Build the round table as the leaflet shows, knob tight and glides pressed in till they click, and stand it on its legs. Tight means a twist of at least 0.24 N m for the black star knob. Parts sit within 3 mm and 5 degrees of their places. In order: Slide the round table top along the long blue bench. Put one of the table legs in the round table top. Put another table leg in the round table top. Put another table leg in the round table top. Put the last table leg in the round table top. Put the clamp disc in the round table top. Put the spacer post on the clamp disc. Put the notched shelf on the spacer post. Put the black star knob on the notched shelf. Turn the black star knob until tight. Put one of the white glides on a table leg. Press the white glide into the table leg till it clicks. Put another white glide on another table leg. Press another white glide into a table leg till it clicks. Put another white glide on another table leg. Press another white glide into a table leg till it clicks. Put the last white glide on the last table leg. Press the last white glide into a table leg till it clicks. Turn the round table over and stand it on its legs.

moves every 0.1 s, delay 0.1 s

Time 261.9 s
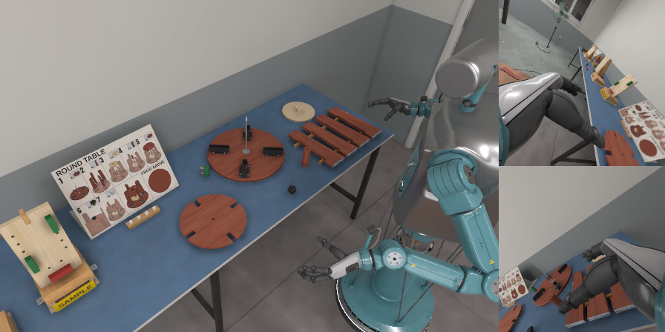C544 R651739591410525465464502593096t515488623i521606624m504606625e750726530 L551732400422526557556487582096t515512623i521394624m504394625e672727377

hold
B501501496
B505503487
B511506475
B516509462
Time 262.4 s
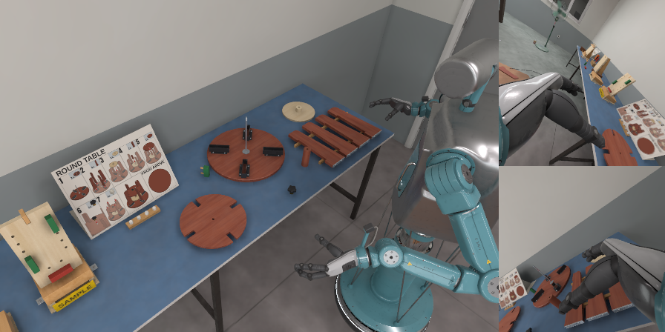C544 R653739591408525468468502595096t515488623i521606624m504606625e749726527 L546732405425526560559487580096t515512623i521394624m504394625e666727378

B520512451
B524513441
B527515434
B530516429
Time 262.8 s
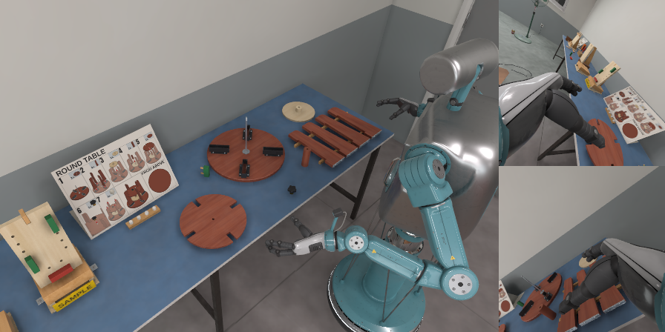C544 R662739594404525484485502599096t515488623i521606624m504606625e746726514 L524732429436526572572487568096t515512623i521394624m504394625e638728381

B531516426
B531516424
B530516426
B529515430
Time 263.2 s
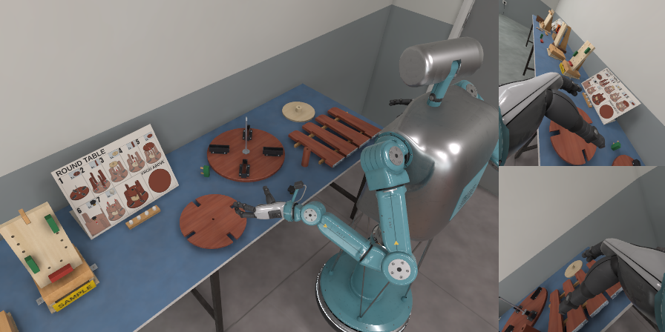C544 R673739594403525504505502600096t515488623i521606624m504606625e740726501 L505732461452526584584487552096t515512623i521394624m504394625e611728389

B527514436
B523513444
B519511453
B514508464
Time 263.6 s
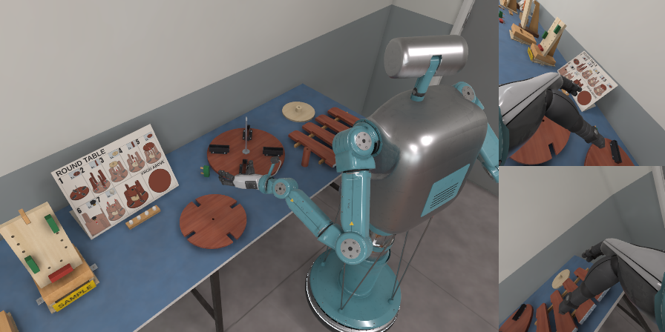C544 R684739593406525523525502597096t515488623i521606624m504606625e730726486 L492732496470526592593487534096t515512623i521394624m504394625e578728407

B509505477
B504502490
hold
hold
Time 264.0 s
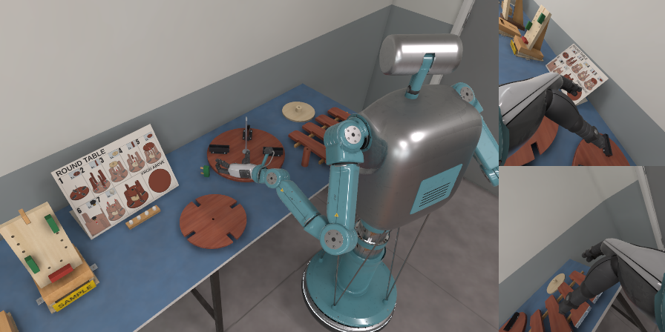C544 R686739593407525527529502596096t515488623i521606624m504606625e727726484 L491732504474526593595487530096t515512623i521394624m504394625e572727411

hold
hold
L497514517498503501500t500499500i500501500m500502500
L494527534495505502500t500493501i500507501m500507500
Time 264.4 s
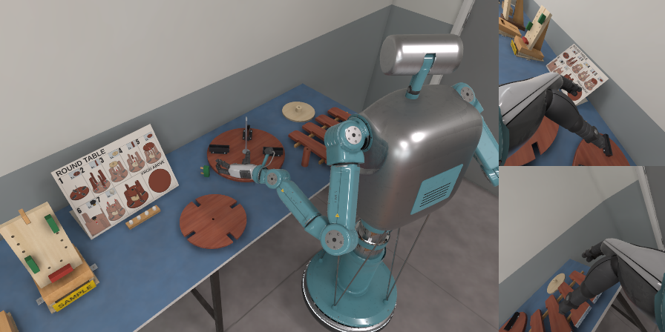C544 R686739592407525527529502596096t515488623i521606624m504606625e727726484 L491733504474526593595488530096t515512623i521394624m504394625e572727411

L496531544493506502500t500489501i500512501m500512500
L501528546492506501500t500485501i500514501m500512500e477520529
L506526546491506501500t500487500i500512500m500512500e478517529
L509525547491506501500t500488500i500511500m500512500e480516532
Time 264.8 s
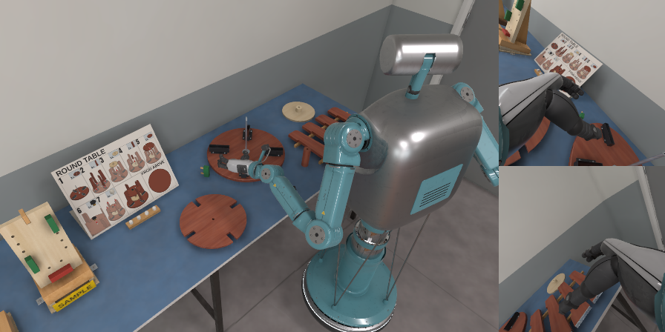C544 R686739592407525527529502596096t515488623i521606624m504606625e727726484 L490747525482536591597493522071t515496625i521411626m504409625e562738425

L510523548491506501500t500487500i500511500m500512500
L511522548490506501500t500487500i500511500m500512500
L512521548490506501500t500489500i500512500m500512500
L513521548490506500500t500491500i500513500m500512500
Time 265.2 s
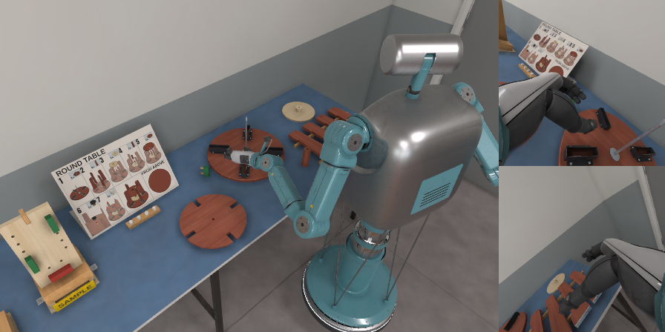C544 R686739592407525527529502596096t515488623i521606624m504606625e727726484 L495757545489548587599498514041t515481624i521425626m504424625e556745441

L513520548490506500500t500491500i500506500m500510500e486509542
L513519548490505501500t500497500i500505500m500505500e487506543
L512520547490505501500t500496500m500503500e491504544
L511520545491505500500t500498499i500503499
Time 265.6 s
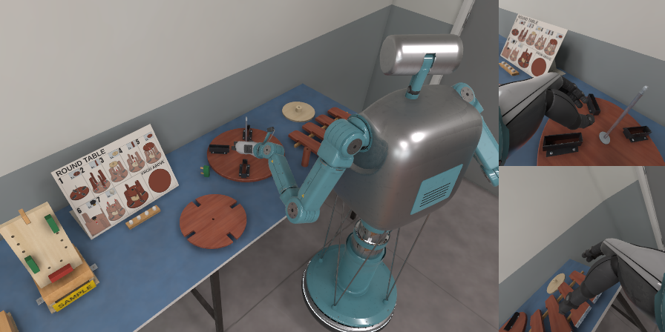C544 R686739593407525527529502596096t515488623i521606624m504606625e727726484 L500765562494559581600500507026t515475625i521433626m504433625e552747455

L507522540494503500500t500492498i500506498m500503499
L502522532t500499500i500501500m500501500
L500515519t500496500i500503500m500502500
Lt501493498i500504499m500503499
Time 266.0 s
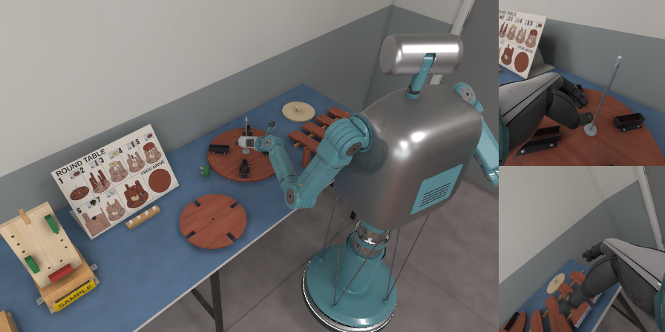C544 R686739593407525527529503596096t515488623i521606624m504606625e727726484 L503774578497565576600500504019t515470624i521437625m504435625e552748473

Lt500502500i500498500m500499500
Li500496501
hold
Lt500502501
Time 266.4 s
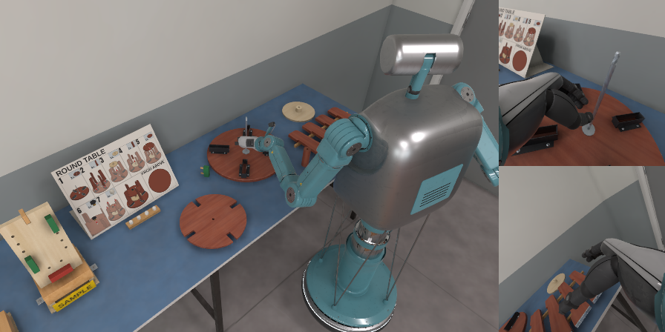C544 R686739593407525527529502596096t515488623i521606624m504606625e727726484 L503774578497564576600500504022t515472624i521435626m504435625e552748473

hold
L500501499
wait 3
L498506507
L497512514
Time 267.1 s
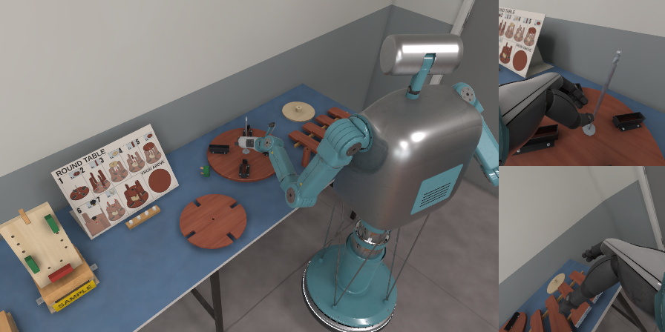C544 R686739593407525527529502596096t515488623i521606624m504606625e727726484 L503774578497564576600500504022t515472624i521435626m504435625e552748473

L498514517
L499513516
L499512515e499497516
L500512514e495496514
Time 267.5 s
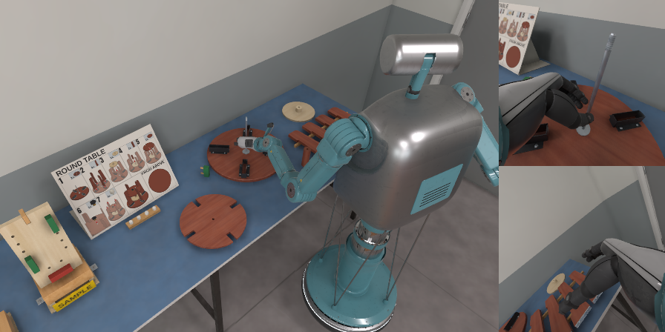C544 R686739593407525527529502596096t515488623i521606624m504606625e727726484 L502780585497564576600500504022t515472624i521435626m504435625e553747481

L500508509
hold
hold
Lt500497500i500503500m500503500
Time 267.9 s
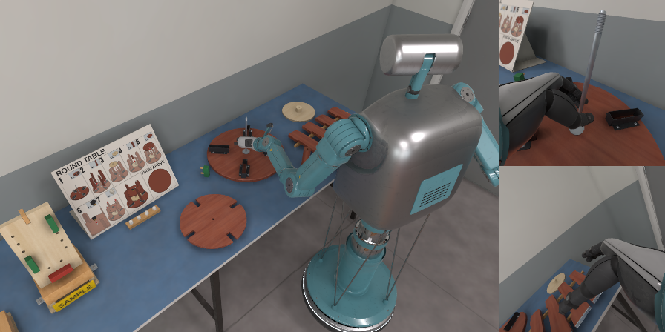C544 R686739592407525527529502596096t515488623i521606624m504606625e727726484 L501783588497564577600500504022t515472624i521435626m504435625e552747484

Lt500495500i500505500m500505500
Lt500495500i500506500m500505500
Lt500495500i500506500m500505500
Lt500496500i500506500m500505500
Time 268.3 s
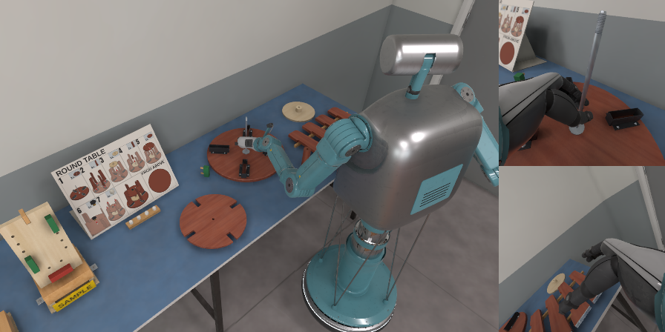C544 R686739592407525527529502596096t515488623i521606624m504606625e727726484 L501783588497564576600500504012t515467624i521440626m504440625e552747484

Lt500496500i500506500m500505500
Lt500495500i500506500m500505500
Lt500495500i500505500m500505500
Lt500495500m500505500
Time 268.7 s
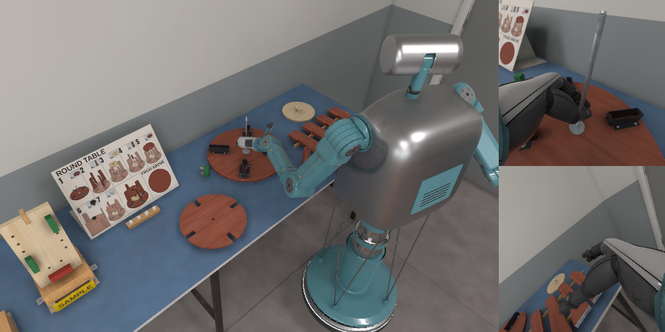C544 R686739593407525527529502596096t515488623i521606624m504606625e727726484 L501783588497564576600500504000t516462625i521447626m504446625e552747484

Lt500497499i500504499m500501500
Lt501488495i499509496m500502498
Lt502479490i498514493m500505496
Lt501487495i499509496m500503498
Lt502485494i500511495
